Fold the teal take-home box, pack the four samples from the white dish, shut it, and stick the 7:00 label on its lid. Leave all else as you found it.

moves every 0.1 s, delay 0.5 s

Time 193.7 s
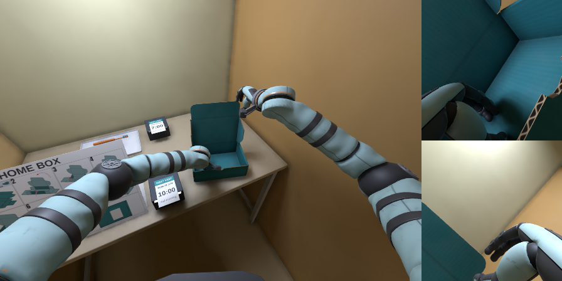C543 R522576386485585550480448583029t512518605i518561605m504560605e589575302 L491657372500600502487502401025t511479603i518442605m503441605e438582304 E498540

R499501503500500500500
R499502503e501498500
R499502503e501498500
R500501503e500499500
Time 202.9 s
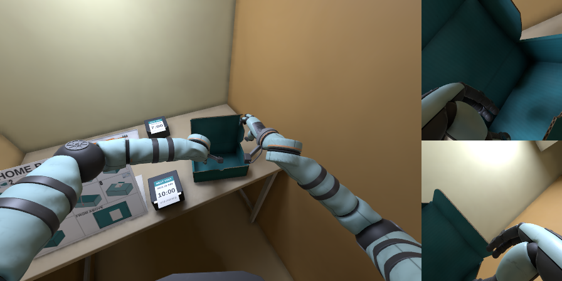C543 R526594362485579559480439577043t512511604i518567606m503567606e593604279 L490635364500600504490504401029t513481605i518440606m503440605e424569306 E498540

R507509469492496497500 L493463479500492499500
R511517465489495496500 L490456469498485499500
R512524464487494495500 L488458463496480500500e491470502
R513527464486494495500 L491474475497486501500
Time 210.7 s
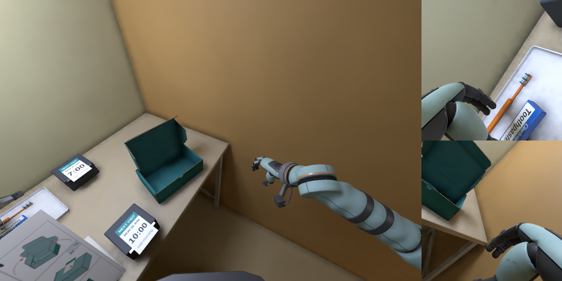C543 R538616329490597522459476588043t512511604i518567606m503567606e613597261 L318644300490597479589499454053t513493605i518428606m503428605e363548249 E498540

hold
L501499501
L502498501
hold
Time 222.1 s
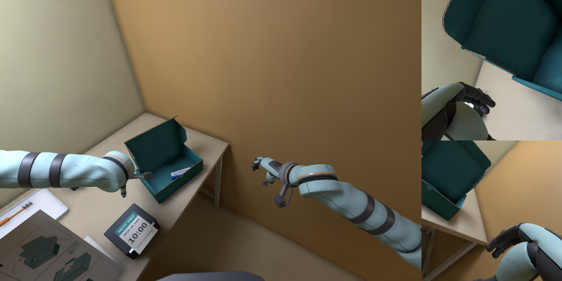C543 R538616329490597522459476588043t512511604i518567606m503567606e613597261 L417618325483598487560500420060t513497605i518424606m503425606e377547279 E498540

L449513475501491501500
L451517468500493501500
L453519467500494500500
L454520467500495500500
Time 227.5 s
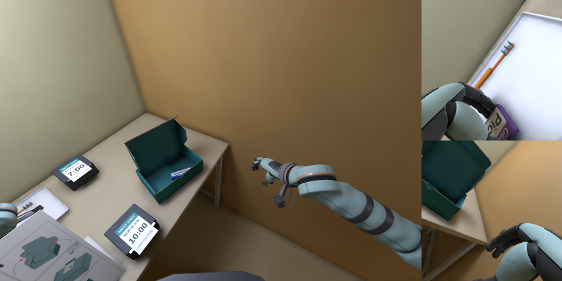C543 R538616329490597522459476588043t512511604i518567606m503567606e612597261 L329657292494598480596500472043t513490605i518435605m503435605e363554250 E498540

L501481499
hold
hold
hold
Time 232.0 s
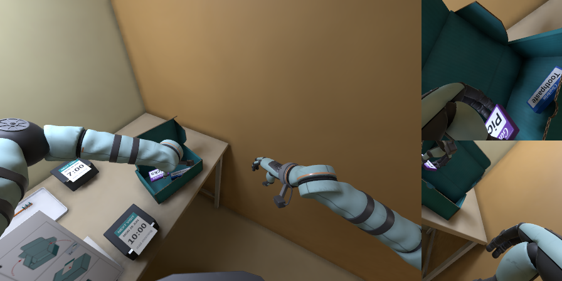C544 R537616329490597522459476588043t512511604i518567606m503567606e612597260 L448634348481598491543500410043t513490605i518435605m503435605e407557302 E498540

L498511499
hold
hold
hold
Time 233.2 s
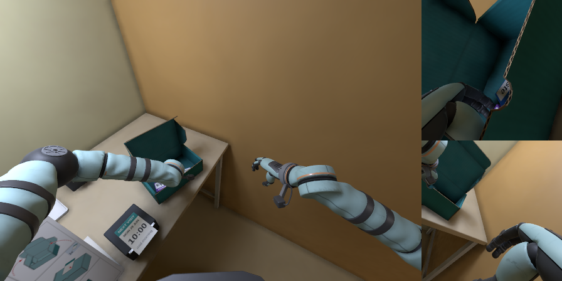C543 R537616329490597522459476588043t512511604i518567606m503567606e612597260 L447656348481598491543500410045t513492605i518434605m503435605e411570302 E498540

hold
hold
hold
hold
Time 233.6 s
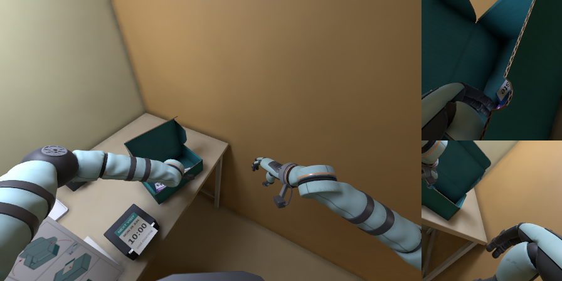C543 R537616329490597522459476588043t512511604i518567606m503567606e612597260 L447656348481598491543500410053t513495605i518429605m503430605e411570302 E498540

L500489499
L500471499
L500457499
L500450499
L502452491
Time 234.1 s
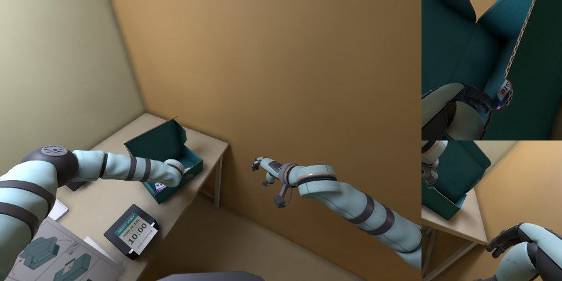C543 R537616329490597522459476588043t512511604i518567606m503567606e612597260 L447656348481598491543500410066t513500605i518422605m503422605e411570302 E498540

L507458476500501500500e493469499
L503469462500502500500e489472496
L492481452500502500500
L477488452501501499500
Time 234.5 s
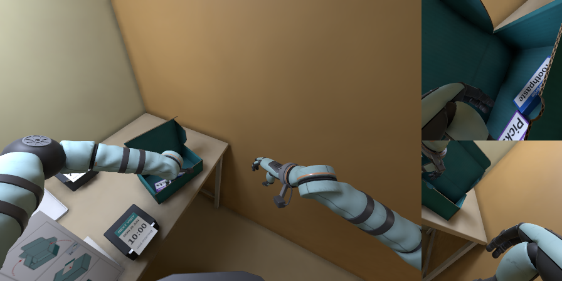C543 R537616329490597522459476588043t512511604i518567606m503567606e612597260 L447640348481598492543500410066t513500605i518422605m503422605e407560302 E498540

L461489460
L449489474499498499500
L443490488499495499500
L441491500500493500500
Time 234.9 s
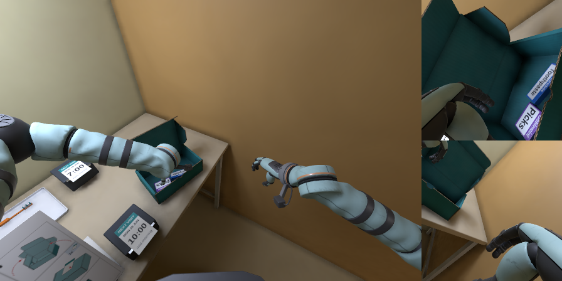C544 R537616329490597522459476588043t512511604i518567606m503567606e612597260 L448626333482598493540501408066t513500605i518422605m503422605e400548300 E498540

L441492508500493500500
L442493511500492500500
L442494511500491500500
L441496507501489500500e488492474
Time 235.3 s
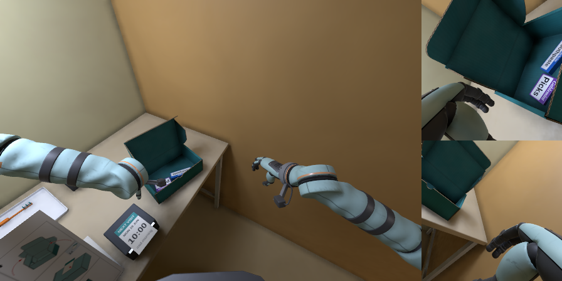C543 R537616329490597522459476588043t512511604i518567606m503567606e612597260 L428621322484599494543501410066t513500605i518422605m503422605e382542285 E498540

L441499502501487500500
L441502498501486500500
L441504495501485500500
L443505490500483500500
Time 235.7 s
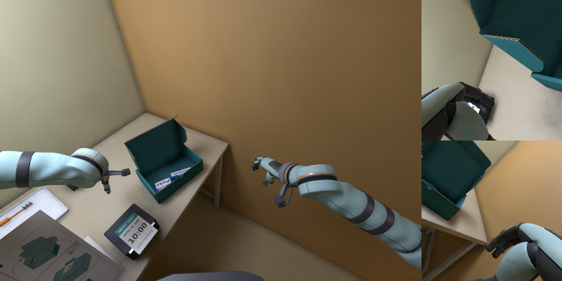C543 R537616329490597522459476588043t512511604i518567606m503567606e612597260 L402619327486599491554500416066t513500605i518422605m503422605e371539268 E498540

L445506484500482500500
L449508476501483500500
L454509467501483500500
L458510460500483501500
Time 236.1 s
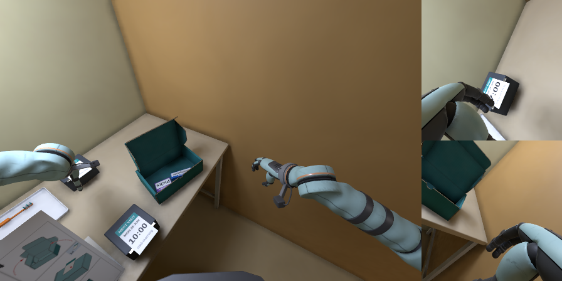C543 R537617329490597522459476588043t512511604i518567606m503567606e612597260 L375621327489599490570501429066t513500605i518422605m503422605e367538258 E498540

L460511457500484501500
L461511457500484500500
L461510457500483500500
L461511457500483500500
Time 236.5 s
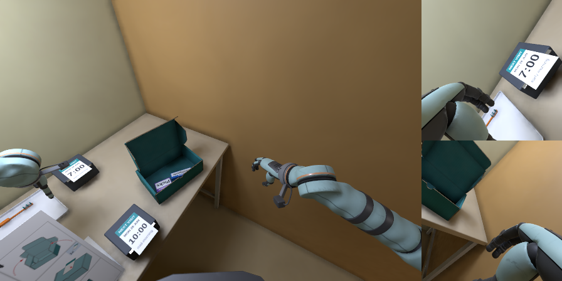C543 R538617329490597522459476588043t512511604i518567606m503567606e612597260 L352625316493599488587500450066t513500605i518422605m503422605e364538250 E498540

L461511457500484500500
L462511457501484500500
L463512458500484501500
L469518465500487501500
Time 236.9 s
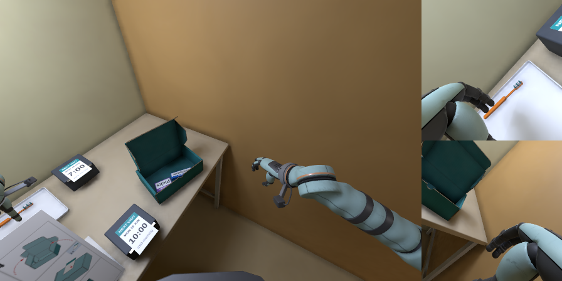C543 R538616329490597522459476588043t512511604i518567606m503567606e612597261 L334631298496599486597500474066t513500605i518422605m503422605e363537242 E498540

L478528475500491500500e499518517
L488526486500495500500
L496511495
hold
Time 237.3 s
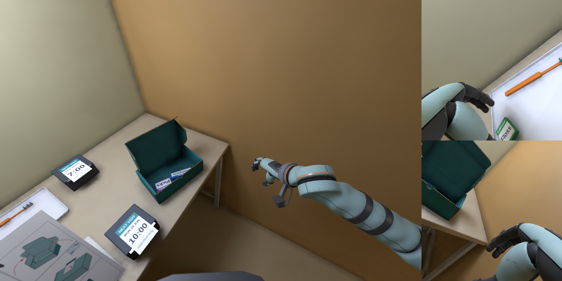C543 R538616330490597522459476588043t512511604i518567606m503567606e612597261 L317637279500599486600500499066t513500605i518422605m503422605e363538239 E498540

hold
hold
hold
L501499500
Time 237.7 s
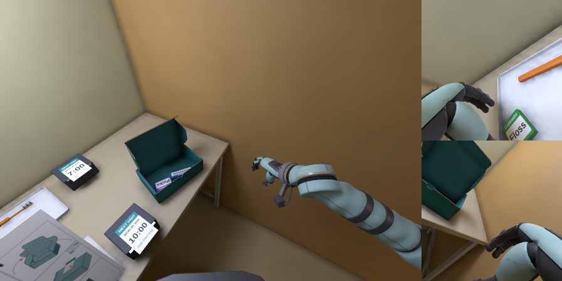C544 R538616329490597522459476588043t512511604i518567606m503567606e613597261 L310646271502599486600499508066t513500605i518422605m503422605e363544244 E498540

L502499501
hold
hold
L502498499
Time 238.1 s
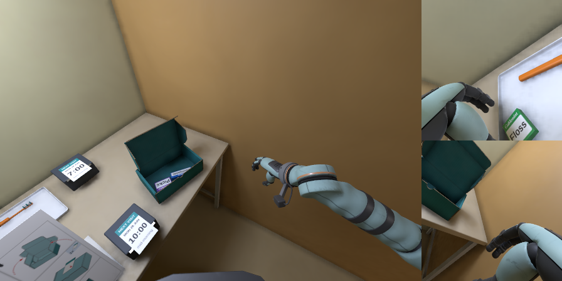C543 R538616329490597522459476588043t512511604i518567606m503567606e613597261 L310646272501599486600500508066t513500605i518422605m503422605e362544244 E498540

hold
L501500499t500499500i500502500m501503500
L501508499t500496500i500505500m501505500
L501517499m500505500
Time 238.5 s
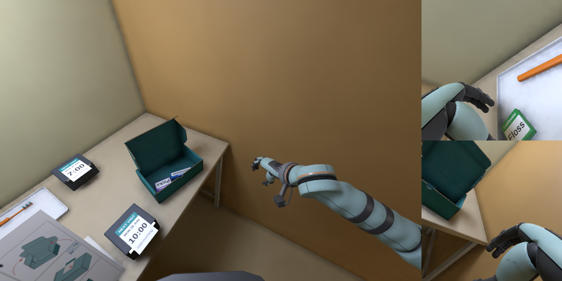C543 R538616329490597522459476588043t512511604i518567606m503567606e613597261 L311646272501599486600500508066t513500605i518422605m503422605e362544244 E498540

L501521499t499496500i500505500m500505500
L501520499t499497500i500505500m500505500
L501512499t500497500i500505500m500505500
Lt500497500i500505500m500505500
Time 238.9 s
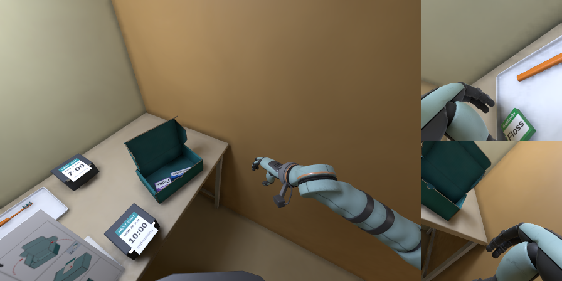C543 R538616329490597522459476588043t512511604i518567606m503567606e613597261 L311648272501599486600500507062t513499605i518424605m504424605e362545245 E498540

Lt500497500i500505500m500505500
L501498499500499500500t500497500i500505500m500505500
Lt500496500i500505500m500505500
Lt500496500i500505500m500505500
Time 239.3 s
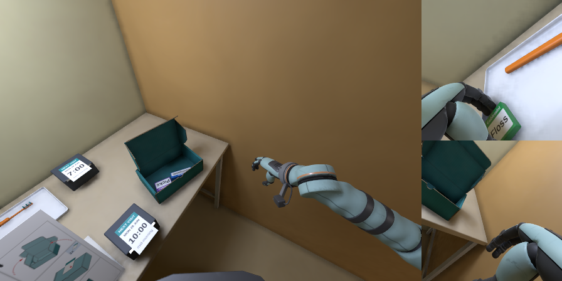C543 R538616329490597522459476588043t512511604i518567606m503567606e613597261 L311657272501599486600500508052t513495605i518430605m504431605e363551249 E498540

Lt500496500i500505500m500505500
Lt500501500i500505500m500499500
Lt500496499i500502499m500501499
L501497500t500491499i500503499m500502499
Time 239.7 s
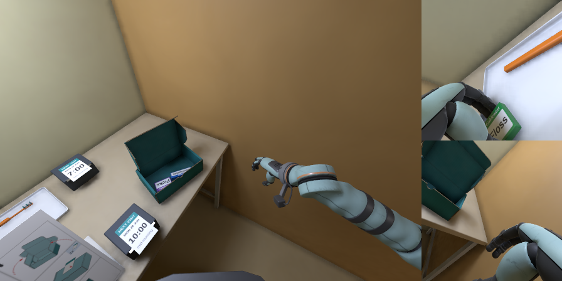C543 R538616329490597522459476588043t512511604i518567606m503567606e613597261 L311657272501599486600500508043t513492605i517435605m504436605e363552249 E498540

L501489500t501487499i500505499m500504499
L501480499i500506499
L501476499t501488499i500508499m500506499
L501477499
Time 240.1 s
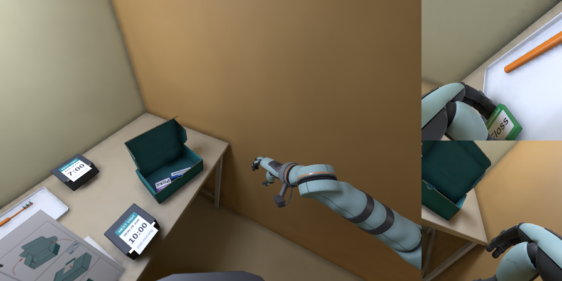C543 R538616329490597522459476588043t512511604i518567606m503567606e613597261 L311657272501599486600500508042t513492605i517438605m504438605e363552249 E498540

L501485499
hold
hold
hold
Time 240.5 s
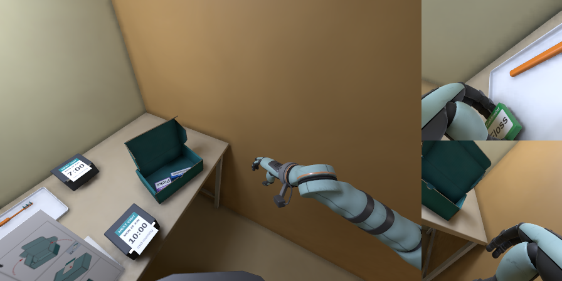C543 R538616329490597522459476588043t512511604i518567606m503567606e613597261 L311650272501599486600500508039t513490604i518438605m503438605e362546246 E498540

L512483511500505500500
L525469524500510500500
L534471534500514500500
L539479540500516500500
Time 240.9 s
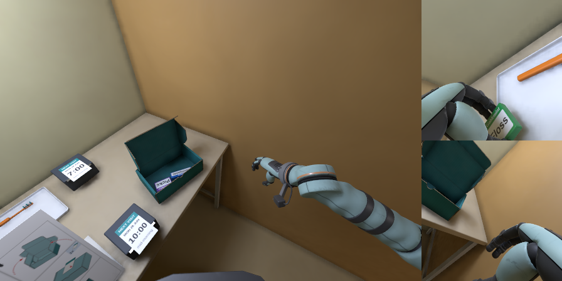C543 R538616329490597522459476588043t512511604i518567606m503567606e613597261 L311647272501599486600500508039t513490605i518438605m503439605e362544244 E498540

L541483542500516500500
L541483543500516500500
L541483542501517500500
L541483541501517499500e503498515
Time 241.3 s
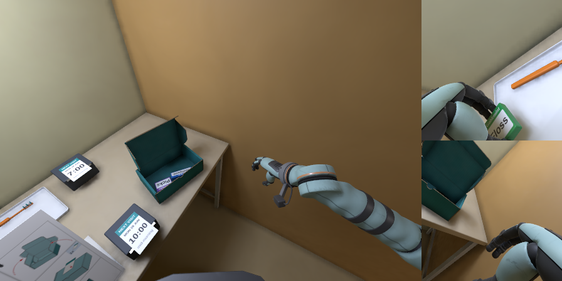C543 R538616329490597522459476588043t512511604i518567606m503567606e613597261 L320638282499599486600500495039t513490605i518438605m503439605e363538241 E498540

L540483541500516499500
L541483541500516500500
L544484538500517500500
L548485533500518500500
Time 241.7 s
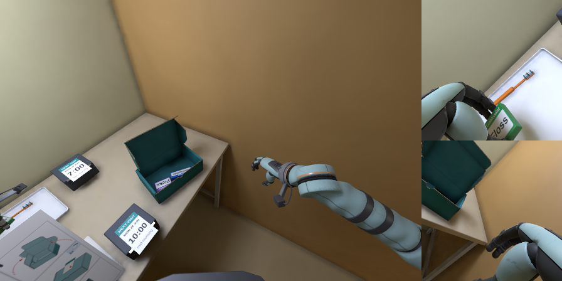C543 R538616329490597522459476588043t512511604i518567606m503567606e613597261 L338631301495599487595500470039t513490605i518438605m503439605e363537243 E498540

L553488524501517500500
L557490515501517499500
L560492508500517499500t499488499e506498517
L560493504500516500500e509499522
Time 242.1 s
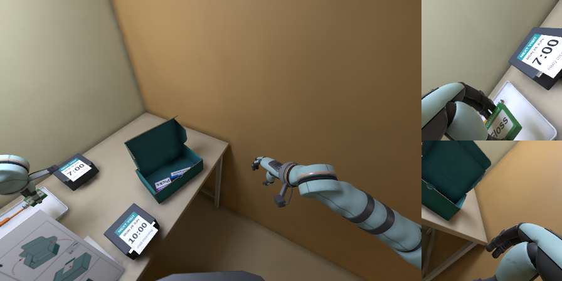C544 R538616329490597522459476588043t512511604i518567606m503567606e612597261 L356624319492599488585500447039t513490605i518438605m503439605e365537252 E498540

L560496500500515500500
L561499497500513499500
L560501493500510499500
L559503490500508499500
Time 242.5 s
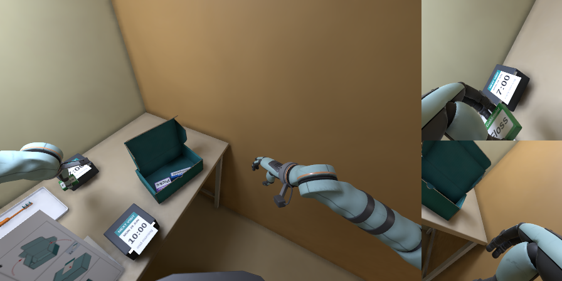C544 R538616329490597522459476588043t512511604i518567606m503567606e613597260 L381620327489599491567500426039t513490605i518438605m503439605e367537259 E498540

L559504489500507500500e524507538
L560505491500507500500e532508542
L559506502500506499500e537509542
L556506513499505499500
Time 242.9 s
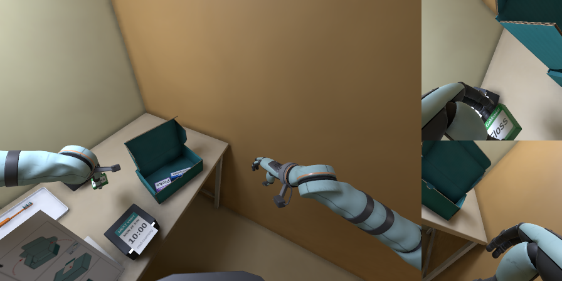C543 R537616329490597522459476588043t512511604i518567606m503567606e612597260 L407620327488599493552501414039t512490605i518438605m503439605e372539271 E498540

L552507524t502488499
L547507533500502500500
L540506542501502500500
L532504549501502499500
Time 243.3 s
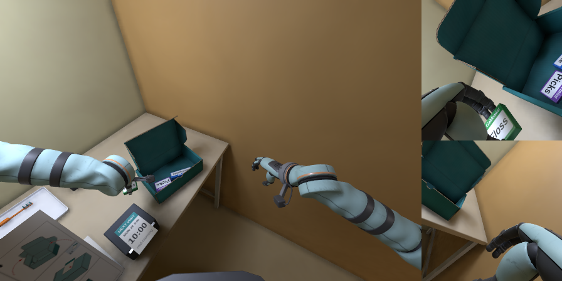C543 R537616329490597522459476588043t512511604i518567606m503567606e612597261 L433623325487599495542501409039t512490605i518438605m503439605e386543289 E498540

L521502553501502499500
L512501556501502499500
L503501557
L497502554
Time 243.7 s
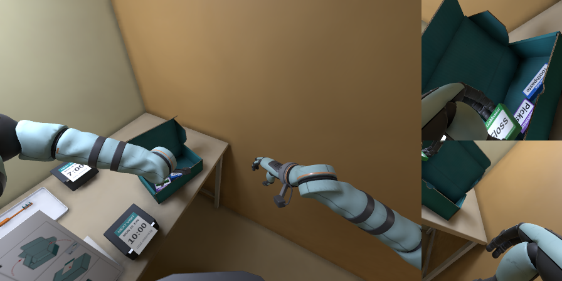C544 R537616329490597522459476588043t512511604i518567606m503567606e612597260 L454626339486599494539500408039t513491605i518438605m503439605e405548302 E498540

L492511541502501500500
L490521526
L492529513
L495534504e512522497
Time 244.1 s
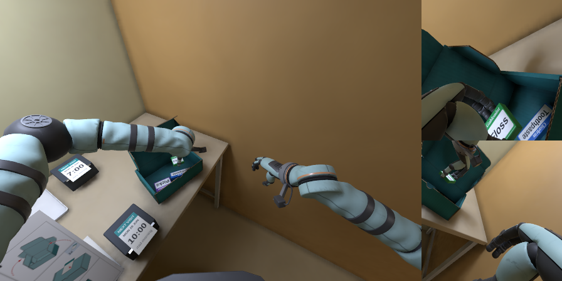C544 R537616329490597522459476588043t512511604i518567606m503567606e612597260 L462628366487599494537499407039t513491605i518438605m503439605e418555306 E498540

L496537500e513523496
L496537499t499487499e514525495
L497530499
L498521499
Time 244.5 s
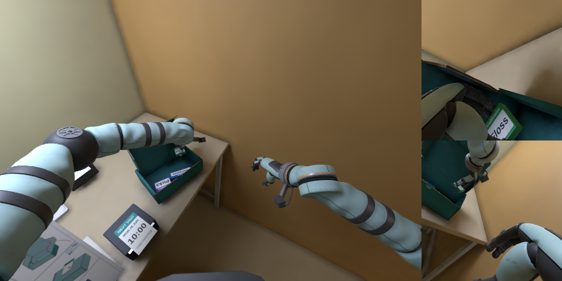C544 R537616329490597522459476588043t512511604i518567606m503567606e612597260 L460637376487599494537499407039t513491605i518438605m503439605e425564307 E498540

L499510499
L499502499
hold
hold
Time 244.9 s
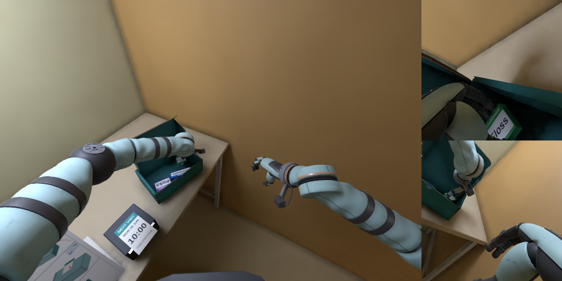C544 R537616329490597522459476588043t512511604i518567606m503567606e612597260 L459653376487599495536500407039t513491605i518438605m503439605e431574305 E498540

hold
Lt501488499
L498498498
L497498497
hold
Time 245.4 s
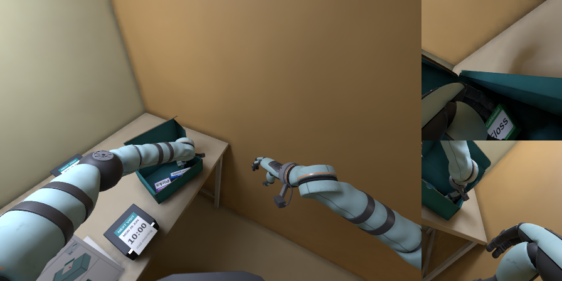C544 R537616329490597522459476588043t512511604i518567606m503567606e612597260 L459656377487599495536500407039t512491605i518438605m503439605e433576304 E498540

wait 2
Lt501494499i500503499m500502499
Lt499500500i500501500m500501500
Lt500501500i500499500m500499500
Lt500501500i500498500m500498500
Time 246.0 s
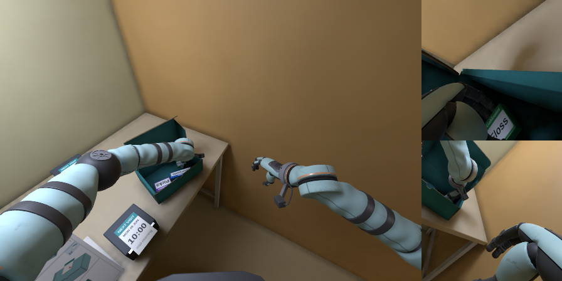C544 R537616329490597522459476588043t512511604i518567606m503567606e612597260 L459656376487599495536500407040t513491605i518438605m503439605e432576304 E498540

Lt500501500i500497500m500497500
Lt500502500i500497500m500497500
Lt500503500i500493500m500492500
Lt500501500m500492500
Lt500498500m500493499
Lm500496499
